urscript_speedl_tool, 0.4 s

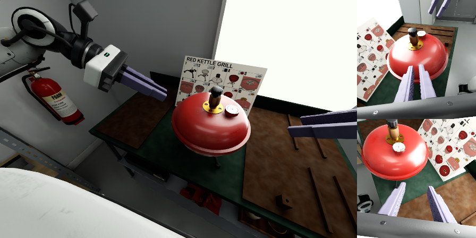R 299 217 188, -35 76 54, 85 0 53, 54. L -50 197 294, 82 57 4, 5 0 -100, 13. Base. Camera 501, 0 72 70, 100 0 0

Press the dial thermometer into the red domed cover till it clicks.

halt
